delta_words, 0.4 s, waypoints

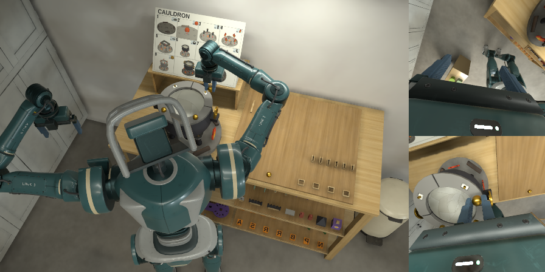R -17 1153 999, 0 100 -1, 96 0 -28, 21. L -553 1066 729, 0 100 0, 99 0 10, 110. Base. Camera 1469, -3 84 55, 100 4 0

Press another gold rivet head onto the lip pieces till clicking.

R left 22 down 27 away 27 tipaway 1 close 21 L right 0
